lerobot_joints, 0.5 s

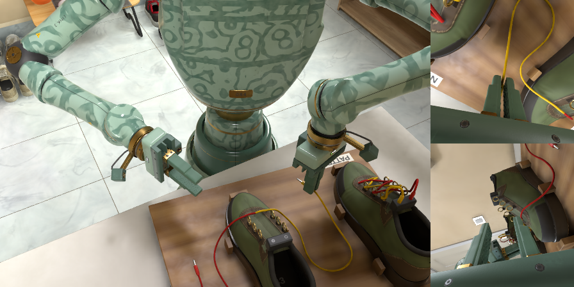R joints 34 58 -57 124 -30 -12 2, 479 -113 146, 68 73 -8, -9 -3 -100, 34. L joints 104 35 -106 112 -122 85 -82, 461 122 108, 14 -5 -99, 69 -71 13, 6. Torso joints 320. Base. Camera 1004 -91 862, -66 2 -75, 3 100 1
{"right_j1.pos": 33.9, "right_j2.pos": 58.1, "right_j3.pos": -57.0, "right_j4.pos": 124.0, "right_j5.pos": -29.9, "right_j6.pos": -12.3, "right_j7.pos": 1.6, "right_grip.pos": 31, "left_j1.pos": 104.1, "left_j2.pos": 35.1, "left_j3.pos": -106.2, "left_j4.pos": 112.5, "left_j5.pos": -122.2, "left_j6.pos": 85.4, "left_j7.pos": -82.0, "left_grip.pos": 6, "t1.pos": 320.2, "forward.pos": 0.0, "left.pos": 0.0, "turn_left.pos": 0.0}

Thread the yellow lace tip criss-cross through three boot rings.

{"right_j1.pos": 33.9, "right_j2.pos": 58.1, "right_j3.pos": -57.1, "right_j4.pos": 124.0, "right_j5.pos": -29.8, "right_j6.pos": -12.5, "right_j7.pos": 1.6, "right_grip.pos": 31, "left_j1.pos": 104.5, "left_j2.pos": 26.8, "left_j3.pos": -99.8, "left_j4.pos": 115.4, "left_j5.pos": -130.0, "left_j6.pos": 97.4, "left_j7.pos": -38.1, "left_grip.pos": 0, "t1.pos": 320.2, "forward.pos": 0.0, "left.pos": 0.0, "turn_left.pos": 0.0}
